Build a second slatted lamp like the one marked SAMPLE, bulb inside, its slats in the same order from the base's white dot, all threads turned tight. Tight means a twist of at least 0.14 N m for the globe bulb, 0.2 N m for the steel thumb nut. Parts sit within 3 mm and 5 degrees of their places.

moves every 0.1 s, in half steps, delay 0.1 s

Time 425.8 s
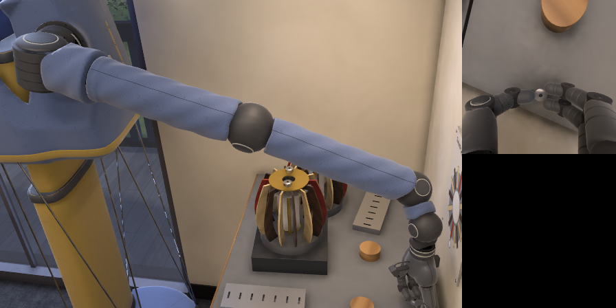C531 R596760472500600500483500598013t500482658i515518660m485517660e494629502

R491494503t500513492m500488493
R491490503t500513493i500487493
R487472507500498500500
R484452514500490500500
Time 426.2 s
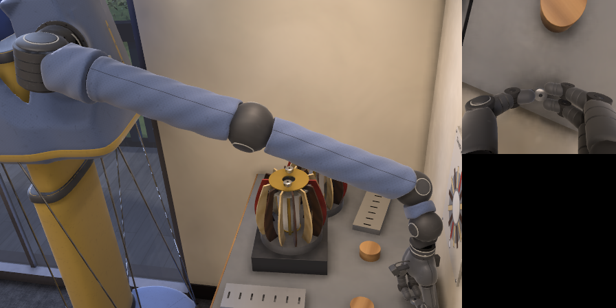C531 R596760473500600500482500598013t500482658i515518660m485517660e494629502

R479444541500468500500e493440445
R469446568501446502500t500512493e488452447
R464446591501430502500m500488494e489458457
R463444606501416502500e494452472
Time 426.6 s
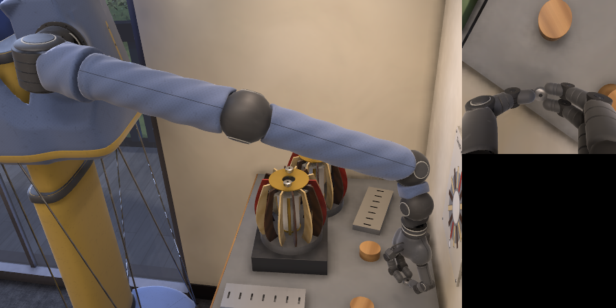C531 R592749483501600499455501589013t500482658i515518660m485517660e492614486

R463446617501408502500e504440494
R462448621501404502500e510430511
R462448621501404502500e516436522
R460448620501404502500e514456521
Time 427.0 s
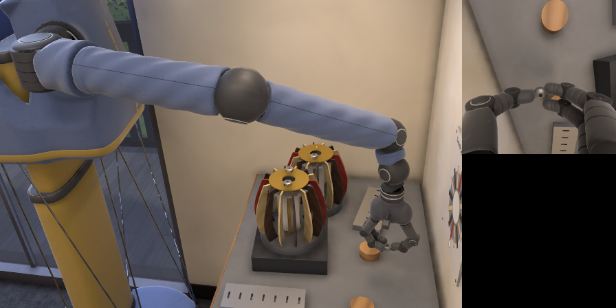C531 R584738507501600500409501541013t500482658i515518660m485517660e490598480

R461448618501406502500e514456527
R463448617501406502500e518446540
R460450620499404503500e517460543
R464444621499406503500e518466545
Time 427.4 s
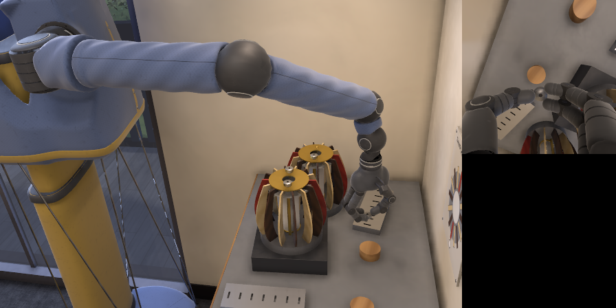C531 R576727532501600500404501472013t500482658i515518660m485517660e493585484

R462450620499406503500e520458557
R465446618501406502500e519438565
R460452620501406502500e516452564
R464446619501406502500e514466559
